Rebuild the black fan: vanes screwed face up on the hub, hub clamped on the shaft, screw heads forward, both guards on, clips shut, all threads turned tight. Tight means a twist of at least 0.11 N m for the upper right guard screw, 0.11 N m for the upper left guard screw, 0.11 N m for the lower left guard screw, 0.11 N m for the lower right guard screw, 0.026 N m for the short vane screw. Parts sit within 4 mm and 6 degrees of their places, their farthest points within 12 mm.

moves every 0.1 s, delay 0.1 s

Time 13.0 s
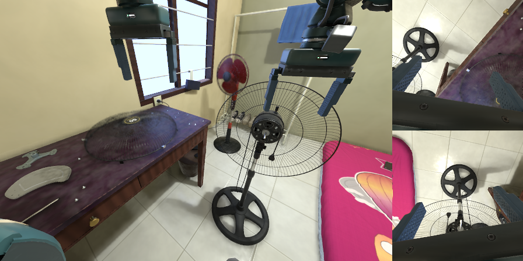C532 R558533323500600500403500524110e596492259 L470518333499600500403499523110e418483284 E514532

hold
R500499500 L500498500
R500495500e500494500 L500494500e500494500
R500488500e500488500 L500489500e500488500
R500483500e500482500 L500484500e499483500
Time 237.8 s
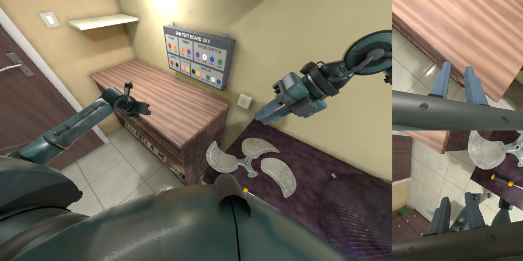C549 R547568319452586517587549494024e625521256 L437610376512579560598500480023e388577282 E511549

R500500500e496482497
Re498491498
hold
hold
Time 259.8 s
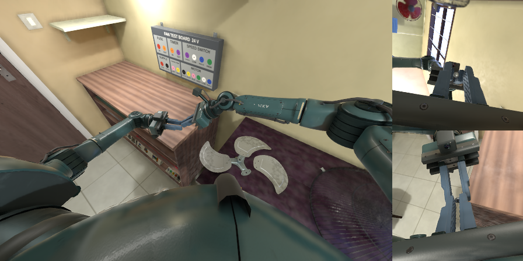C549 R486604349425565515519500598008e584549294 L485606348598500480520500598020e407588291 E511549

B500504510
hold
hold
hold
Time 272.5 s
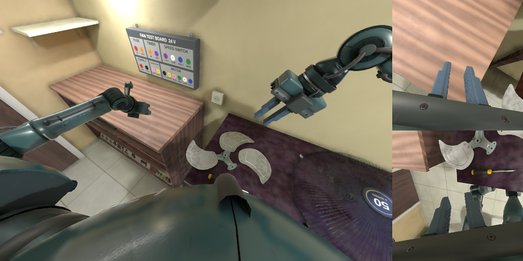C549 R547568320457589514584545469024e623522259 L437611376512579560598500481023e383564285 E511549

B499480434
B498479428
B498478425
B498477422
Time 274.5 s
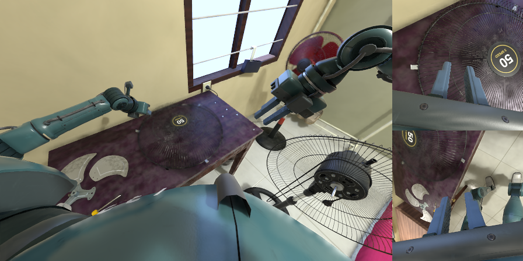C549 R547568320457589514584545469024e623522259 L437611376512579560598500481023e383564285 E511549

B499486453
B499488459
B500490466
B500492473
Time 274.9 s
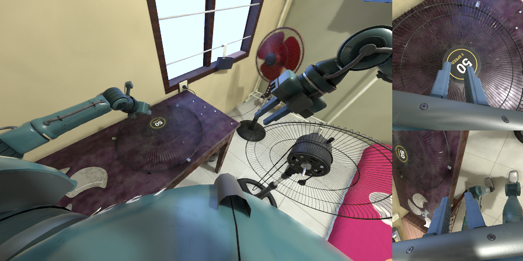C549 R547568320457589514584545469024e623522259 L437611376512579560598500481023e383564285 E511549

B500494479
L500500500 B500496486
B500498494
B501501494
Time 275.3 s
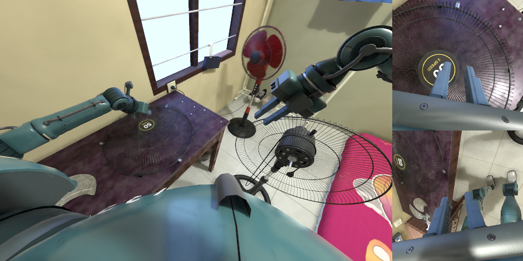C549 R547568320457589514584545469024e623522259 L437610376512579560598500481023e383564285 E511549

B505503485
B510505471
B514507457
B517508446
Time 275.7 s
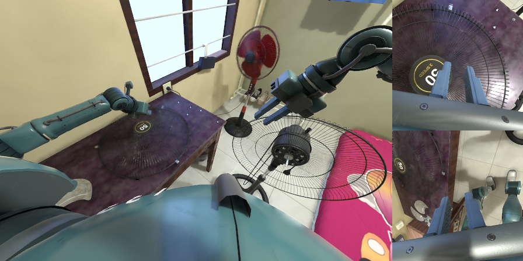C549 R547568320457589514584545469024e624522259 L437610377512579560598500481023e383564286 E511549

B520509437
B523511429
B525512424
R500500500 B525512422
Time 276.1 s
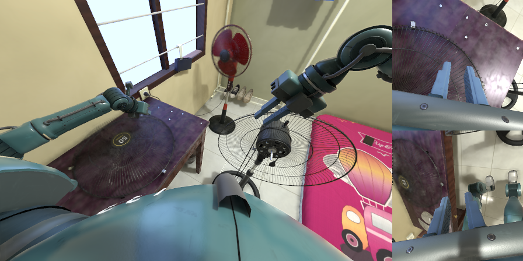C549 R547568320457589514584545469024e624522257 L437610377512579560598500481023e385564290 E511549

B525511423
B524511426
B523510430
B520509438
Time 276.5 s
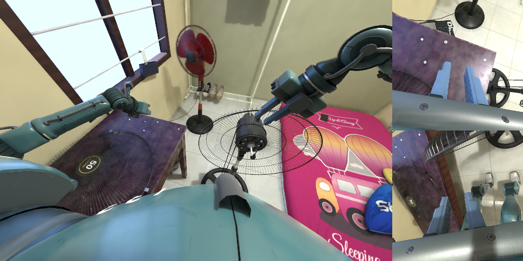C549 R547568320457589514584545469024e623522259 L437611376512579560598500481023e383564285 E511549

B517508447
B513507458
B509505470
B505503484
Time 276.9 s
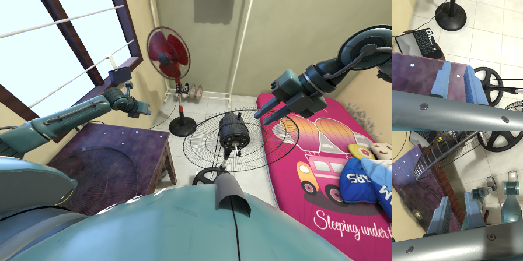C549 R547568319457589514584545469024e624522257 L437611376512579560598500481023e384564287 E511549

hold
hold
hold
hold
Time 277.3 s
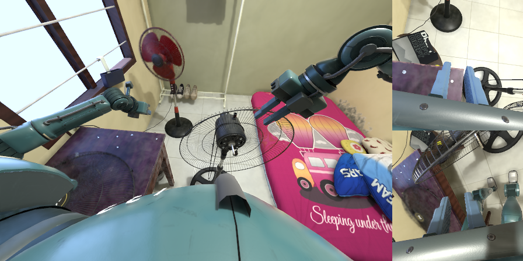C549 R547568320457589514584545469024e623522259 L437611376512579560598500481023e383564285 E511549

hold
R500500500505494500500 L486506500500495500500
R499499501510487500500 L470512501500490500500
R499499501515481501500 L453518501500484500500
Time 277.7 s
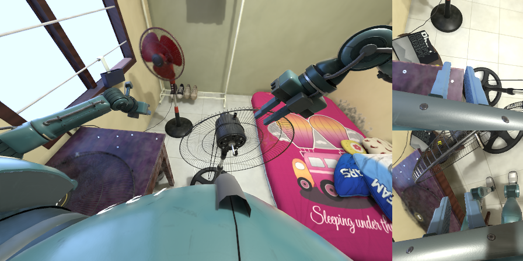C549 R547568320457589515585546473024e624522258 L435611376510579561599500483023e383564285 E511549

R498499501518477501500 L443522501501480501500
R498499501520474501500 L438525501500478501500
R498499501520474501500 L438525501500478500500
R499499501520474502500 L437525500500478501500
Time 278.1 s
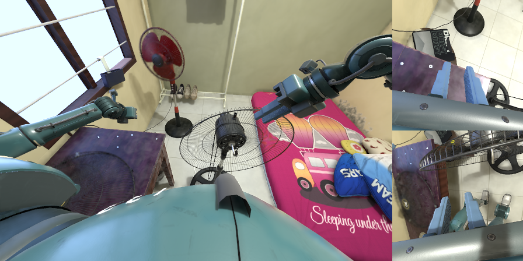C549 R546568320450584522587548513024e626526255 L413620377494579562600500510023e379563280 E511549

R498498500521473501500 L437525499501479501500
R499498500521473501500 L438525499501479501500
R498499500521473501500e503509494 L438525499501478501500
R499499500520474501500 L439525500500478501500
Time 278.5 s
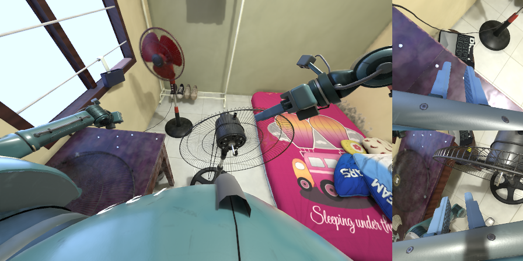C549 R546567320440576524572539557024e629532251 L387631377475578557592500540023e379565278 E511549

R498499500520474501500 L440526499500478500500
R498499500521474501500 L444529499501480501500
R499499499520475501500 L450533499502483501500
R499499499517479501500 L463533499501490501500
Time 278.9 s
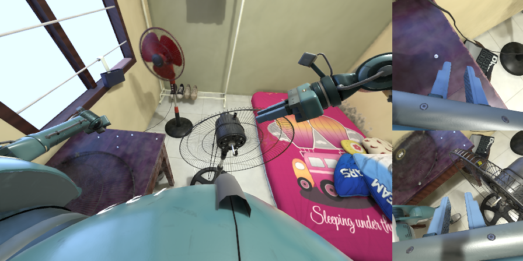C549 R545567320430568521543517589024e629536250 L361642377458578547575500567023e384571282 E511549

R499499499513483501500 L475528500
R499499499507490500500 L489517500
R500500500502497500500 L497505501
hold
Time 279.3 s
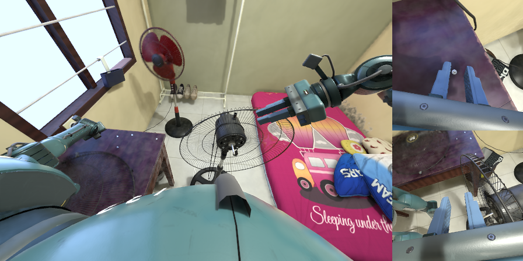C549 R545567319425564515520500598024e629539250 L349654377453577544568500573023e393577289 E511549

hold
L501500500
hold
L500500500
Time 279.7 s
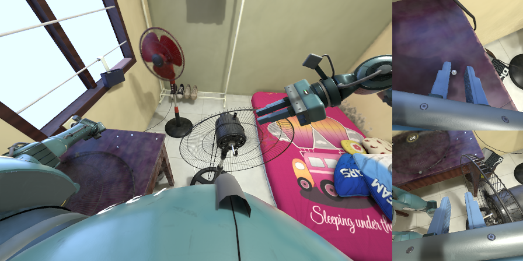C549 R545567320425564515520500598024e629539251 L349653377453577544569500573023e394577289 E511549

L500501501
L497505502
L494508502
L496507501
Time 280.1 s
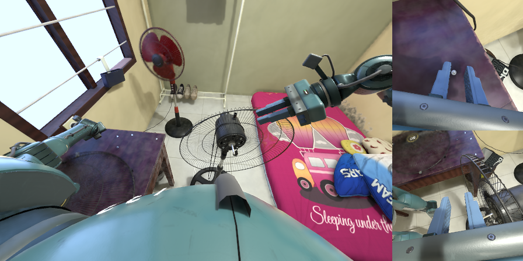C549 R545567320425564515520500598024e629539251 L348654378453577544569500573023e395578290 E511549

hold
hold
hold
L500501500
L500503500
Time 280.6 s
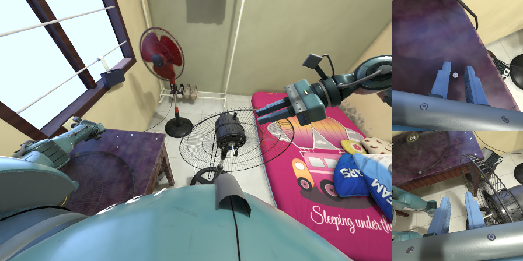C549 R545566320425564515520500598024e629539251 L347656378453577544569500573023e398579292 E511549

L500505500
L500506500
L501506501
L500505500
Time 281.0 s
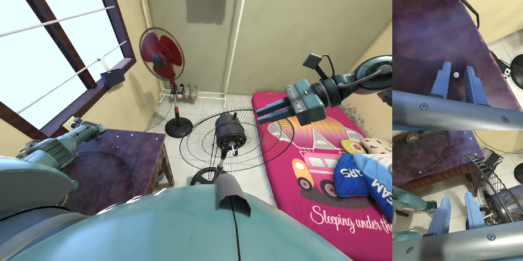C549 R545566320425564515520500598024e629539251 L347657378453577544569500573023e400579294 E511549

L500506500
L500505500
L500500500
hold
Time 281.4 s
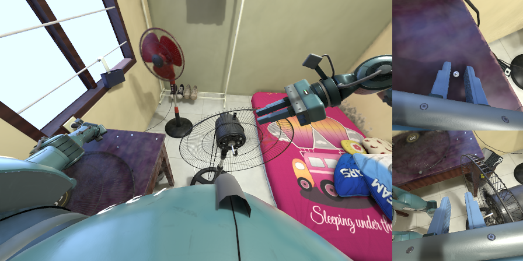C549 R545566320425564515520500598024e629539251 L347659379453577544569500573023e404580298 E511549

hold
hold
hold
hold
